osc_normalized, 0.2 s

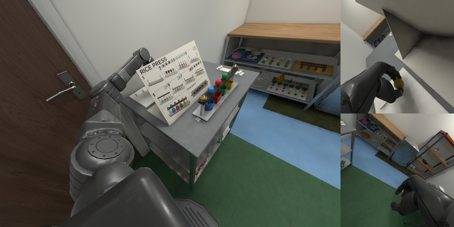R 470 -372 321, 0 -1 -100, 100 0 0, 12, tips 14 28 125, 15 66 126, 6 43 74, -10 41 66, -22 39 60. L 507 654 58, 0 0 -100, -99 13 0, 20, tips 15 -30 124, 24 -65 125, 7 -64 125, -10 -42 56, -22 -42 51. Base. Head 50 41. Camera 125 66 469, 38 58 -72, 76 -64 -12

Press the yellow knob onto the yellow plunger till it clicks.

[0.000, 0.000, 0.000, 0.000, 0.000, 0.000, 0.76, 0.000, 0.000, 0.000, 0.000, 0.000, 0.000, 0.000, 0.000, 0.000, 0.000, 0.000, 0.000, 0.000, 0.000, 0.000, -0.045, 0.064, 0.176, 0.000, 0.000, 0.000, 0.91, 0.000, 0.000, 0.000, 0.000, 0.000, 0.000, 0.000, 0.000, 0.000, 0.000, 0.000, 0.000, 0.000, 0.000, 0.000, 0.000, 0.000, 0.000, 0.000, 0.000]
